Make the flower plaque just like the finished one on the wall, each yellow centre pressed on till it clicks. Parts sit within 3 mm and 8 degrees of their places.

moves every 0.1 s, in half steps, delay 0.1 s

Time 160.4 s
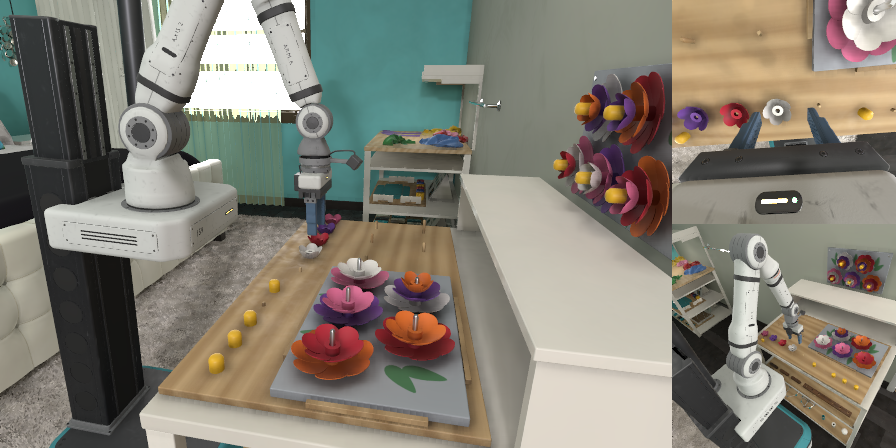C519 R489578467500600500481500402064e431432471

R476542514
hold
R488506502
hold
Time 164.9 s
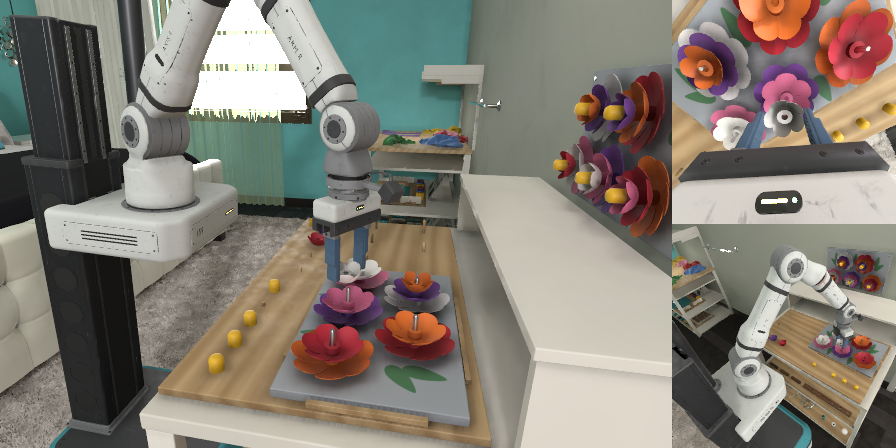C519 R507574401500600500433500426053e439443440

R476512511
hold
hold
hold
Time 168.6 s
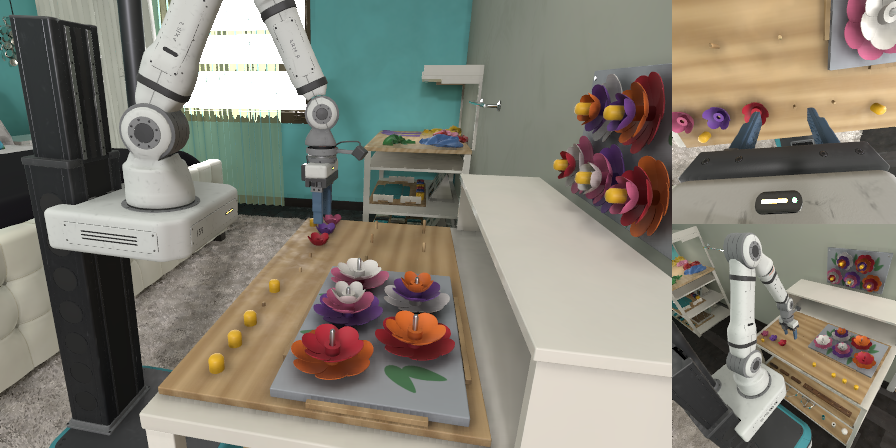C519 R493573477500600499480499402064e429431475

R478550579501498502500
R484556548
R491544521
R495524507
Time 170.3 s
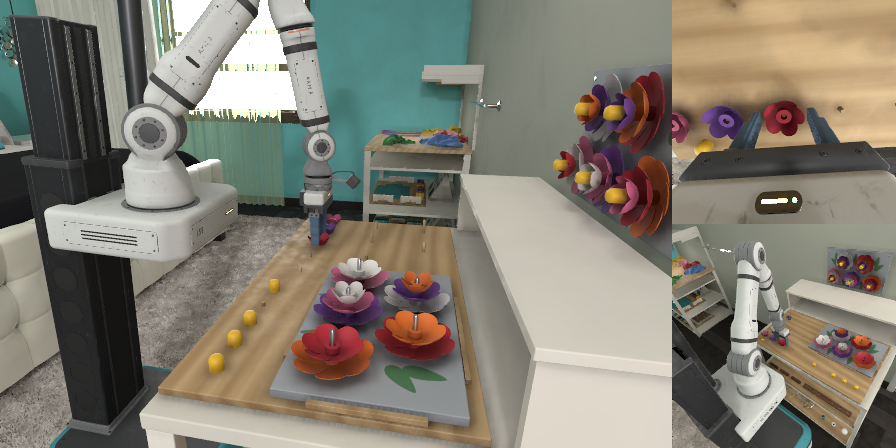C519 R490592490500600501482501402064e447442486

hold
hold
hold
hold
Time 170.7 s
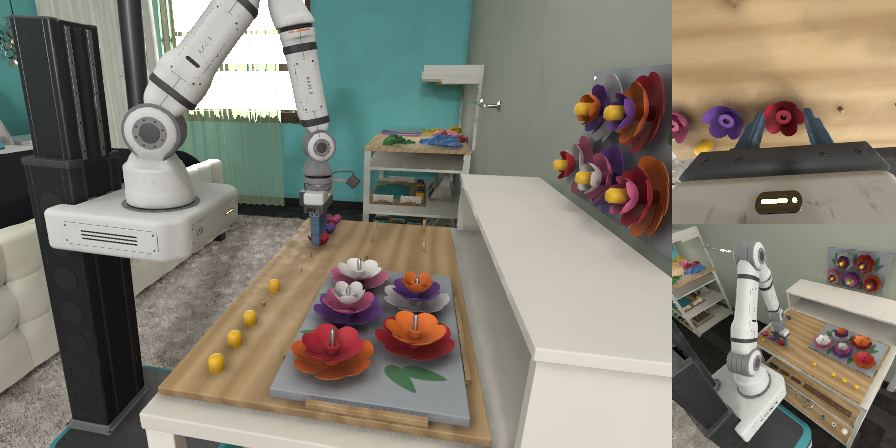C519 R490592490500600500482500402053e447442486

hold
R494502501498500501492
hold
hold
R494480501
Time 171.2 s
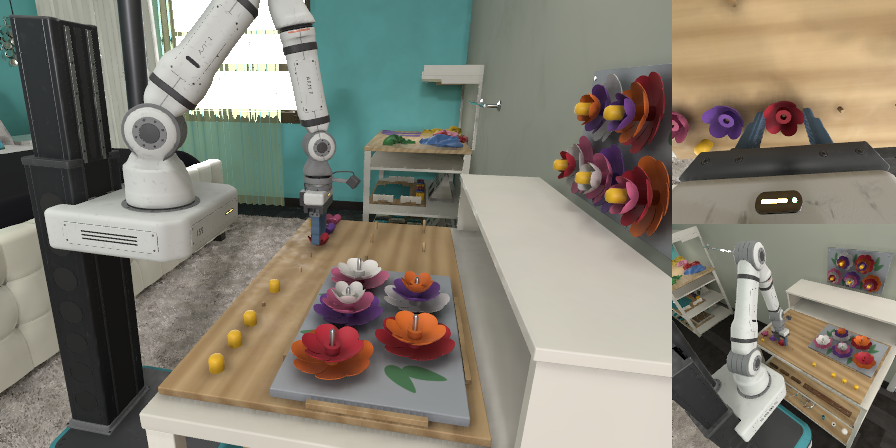C519 R490592490499600501482500402053e447442486

R494452501
R492420502
R493406495498502501500
R502430460498512501500
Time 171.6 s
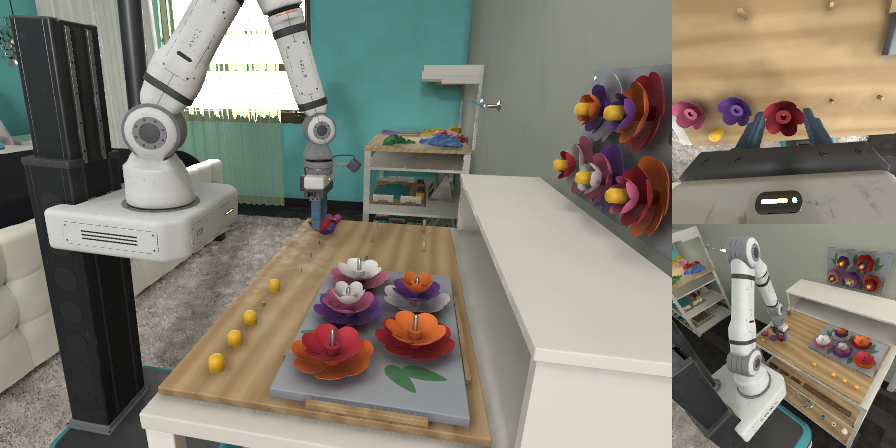C519 R491580490500600500482500402053e437436484

R514464420499522503500
R523490399499524503500
R523498395498522504500
R520502394498520504500
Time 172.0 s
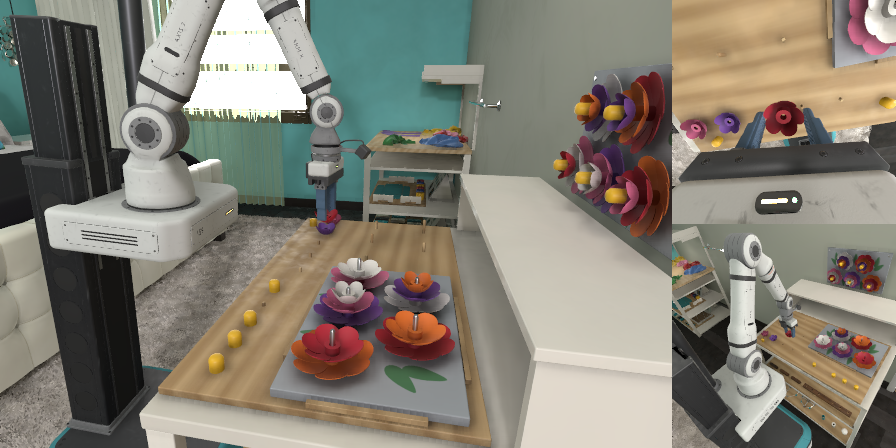C519 R496572474500600501468501405053e429432476

R520506394499520503500
R517510393500524504500
R517510396500528504500
R514512400500528504500
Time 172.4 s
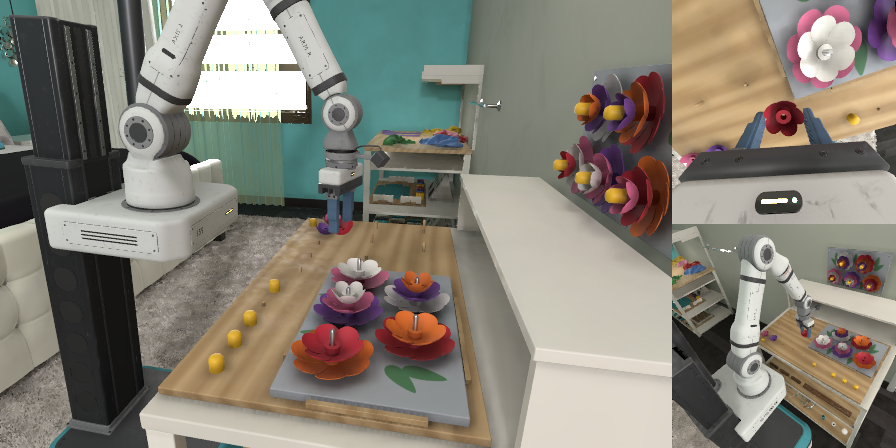C519 R505572451499600501453500412053e434434466

R511514406500524504500
R502520427500514504500
R492524454
R483520482
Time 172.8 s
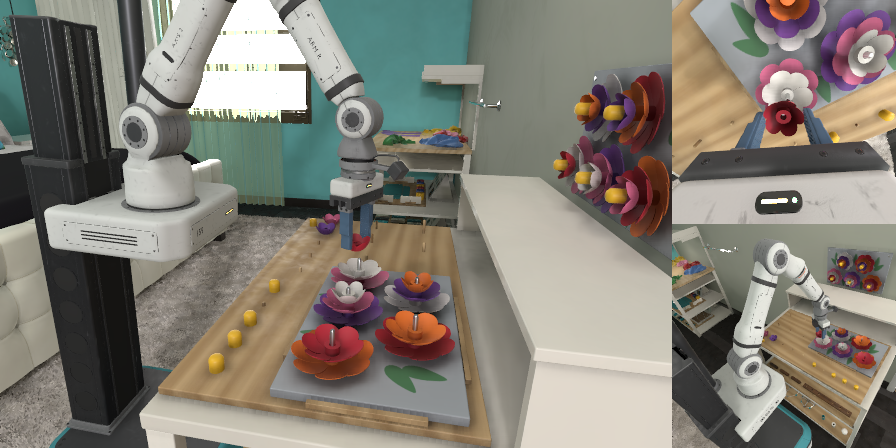C519 R512573433499600501441500419053e439438457

hold
R470512508
hold
hold
R469512511
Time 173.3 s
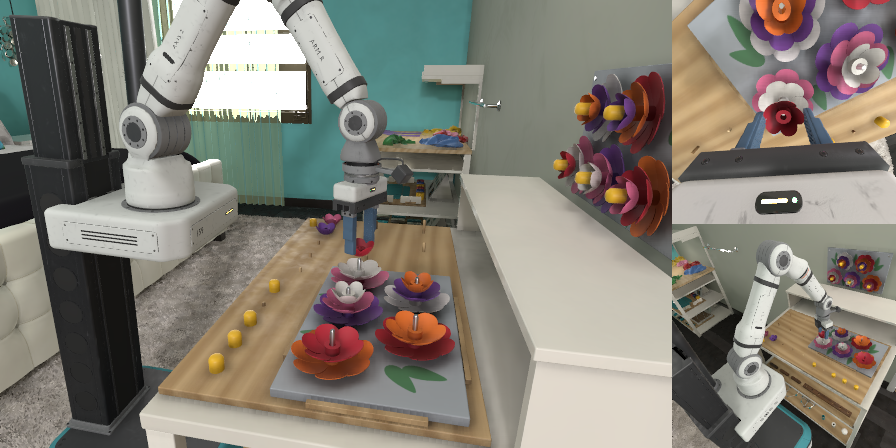C519 R513574430500600500441500419053e441440455

hold
R470512512
hold
hold
hold
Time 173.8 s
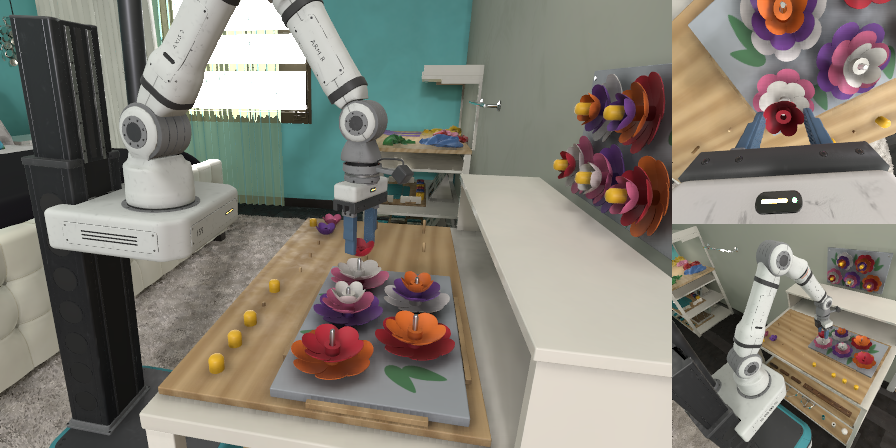C519 R513574431500600500441500419053e441440455

R468518509
R468522509
R468524509
R468526509
R468532509
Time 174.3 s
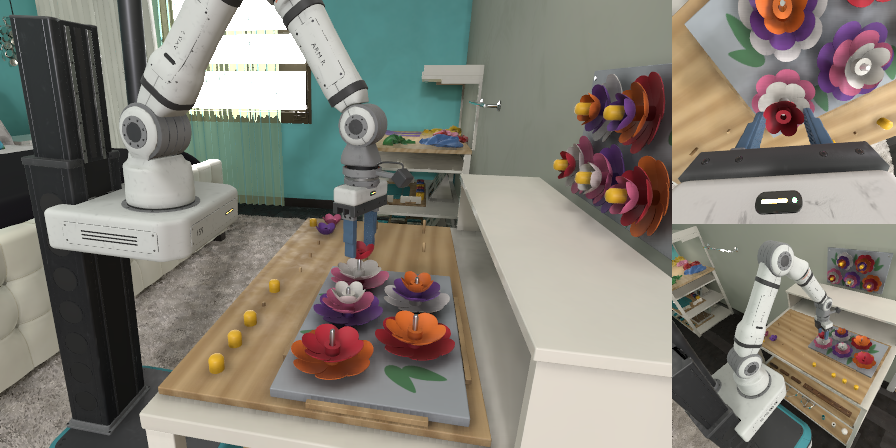C519 R513576430500600500441500419053e442441454

R470536508
R471534510
R469530511
hold
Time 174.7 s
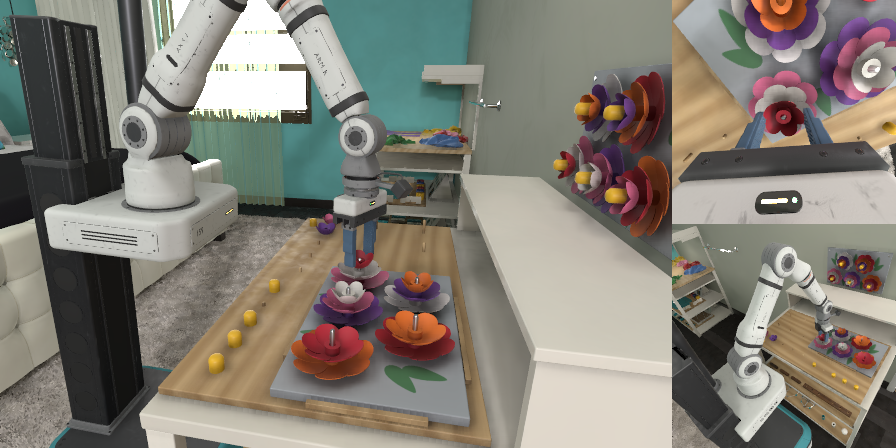C519 R513581430500600500441500419053e445443453

hold
hold
hold
R469512511503500505510
R469512511503500505508
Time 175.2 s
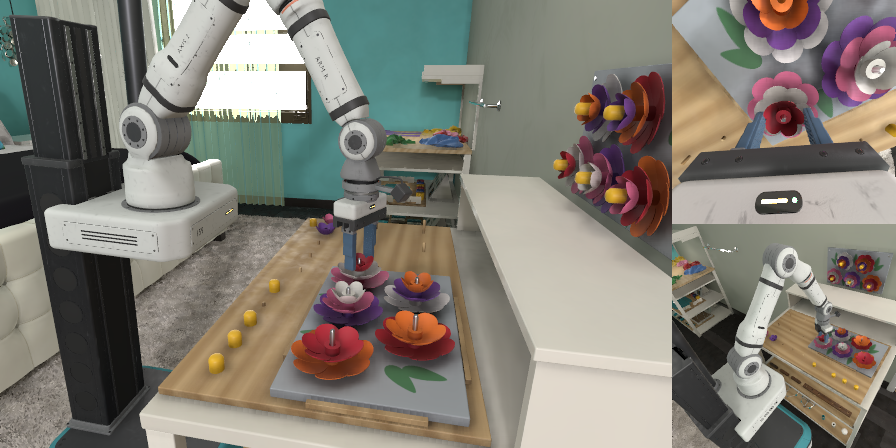C519 R513582430500600500441500419053e446443453

hold
hold
R468498509
R468478509
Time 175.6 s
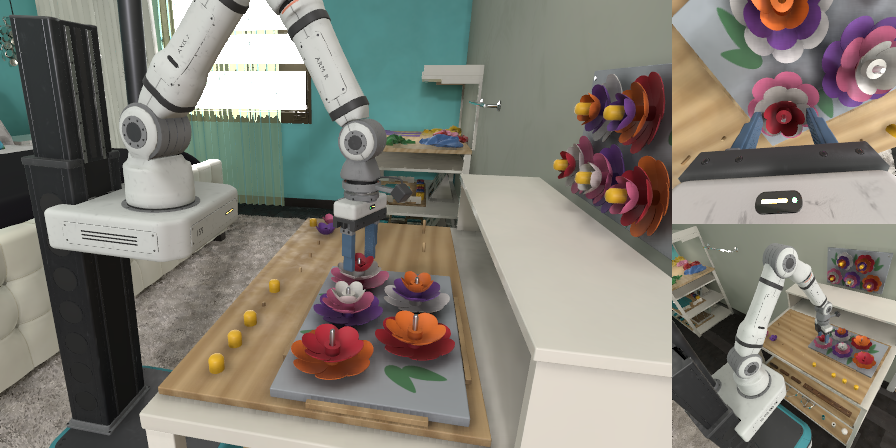C519 R513582430500600500441500419061e446444453

R462464531503498505500
R455468570503496505500
R450480602501490506503
R450494614501482506500
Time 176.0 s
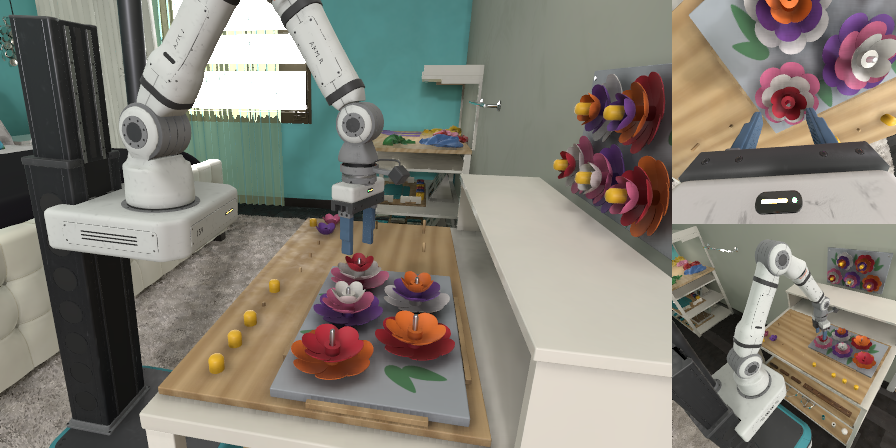C519 R512574436501600500442500419061e440439457

R448502615503478505500
R448506615503478505500
R448506615501480506500
R451506616500482504500
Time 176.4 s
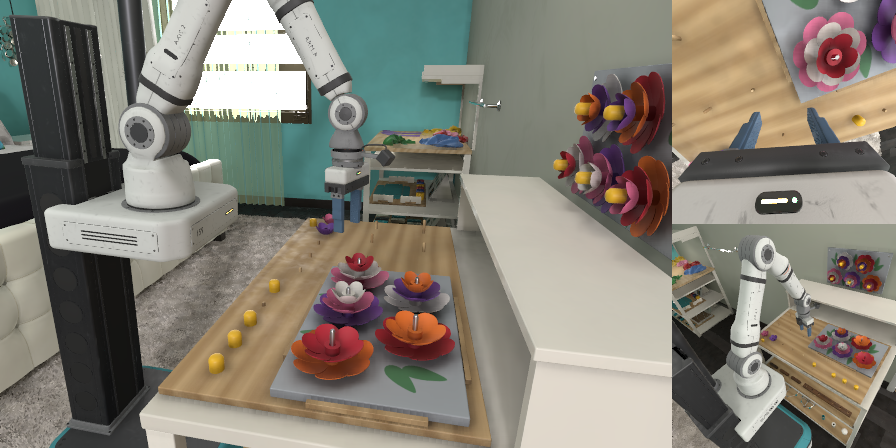C519 R507572459501600500454500411064e435434469

R454506614500480504500
R459506613499476503500
R462508614499476503500
R463512613501474502500
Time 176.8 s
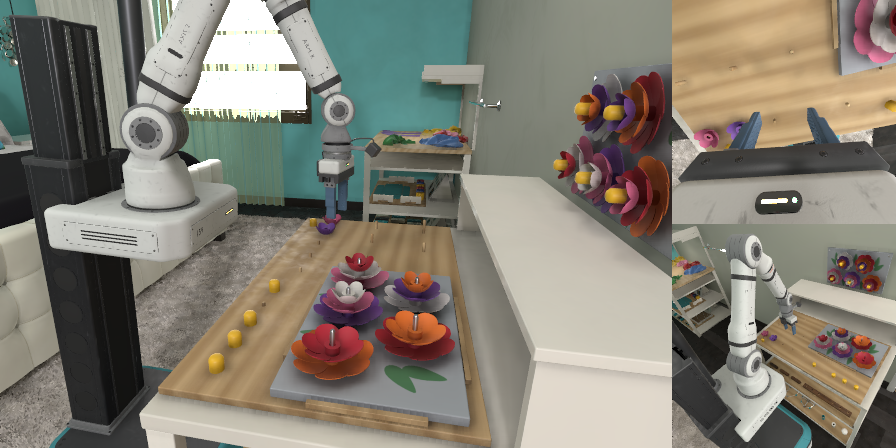C519 R501572482500600499468500405064e432433479

R469524610501480502500
R475540602500490500500
R481552580
R488556548
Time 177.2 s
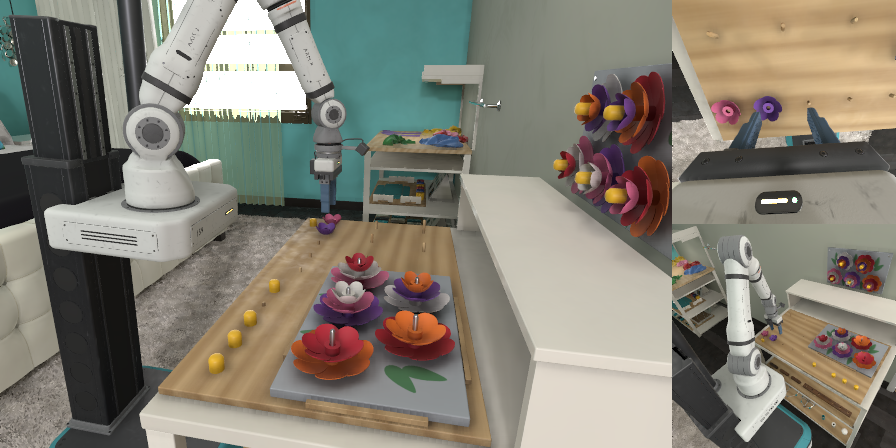C519 R495576504500600500482500402064e434435490

R494544522
R496522509
hold
hold
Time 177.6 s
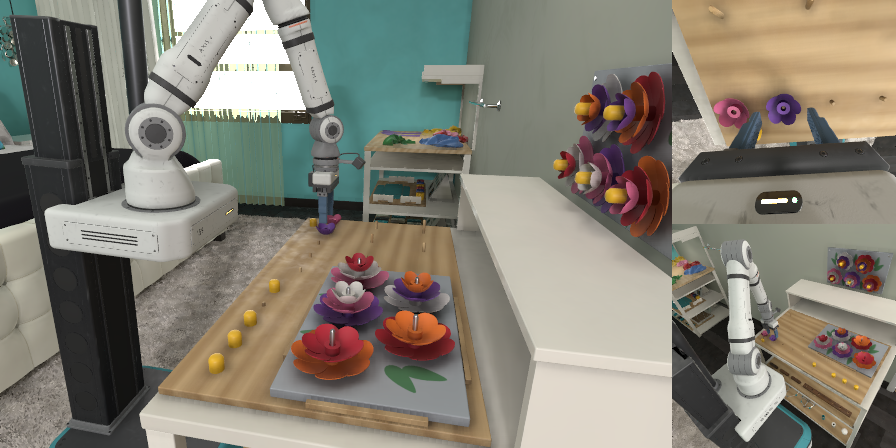C519 R494585511500600500482500402064e440440496

hold
R498516504
R496530505
R498538504
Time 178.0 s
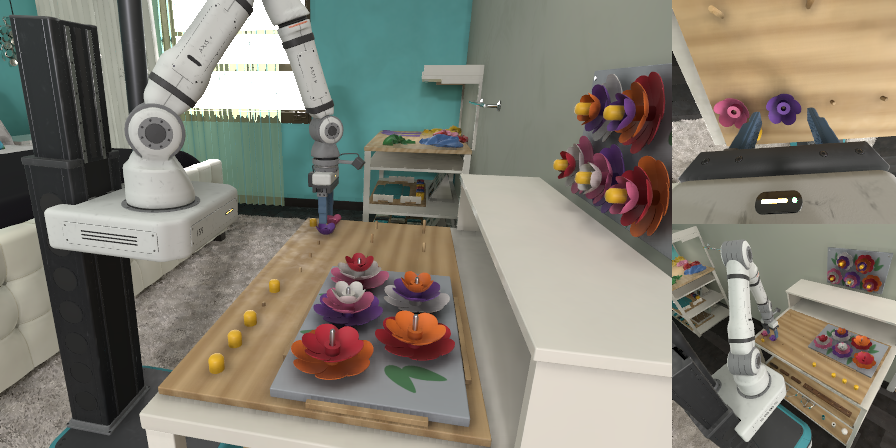C519 R494586511500600501482501402064e441440496

R498534504
R497522502
hold
hold
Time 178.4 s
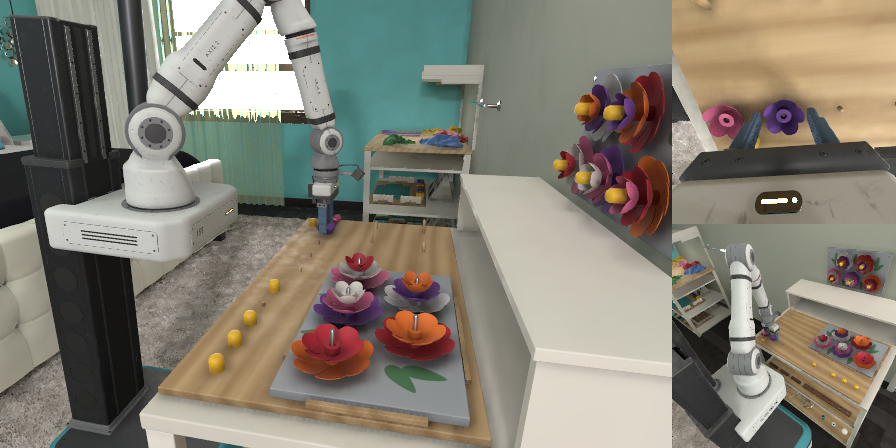C519 R494592511500600501482501402064e446444498

R498500504497500499482
hold
hold
hold
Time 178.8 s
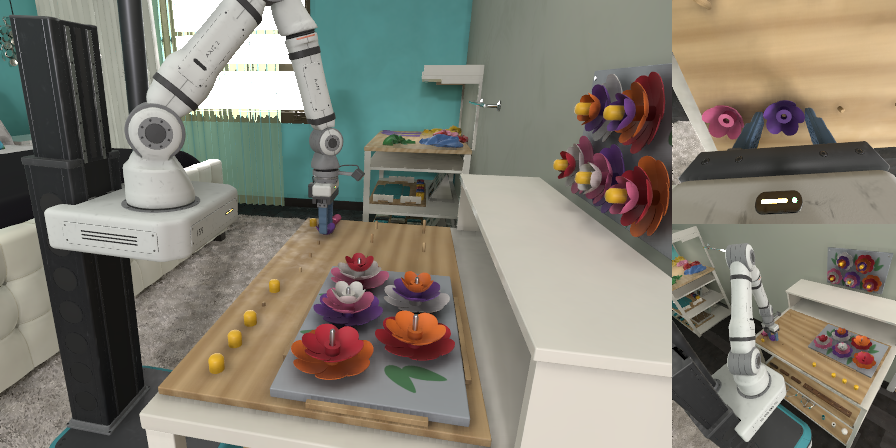C519 R494592511500600500482500402054e446444498

hold
R497502502499500498492
hold
hold
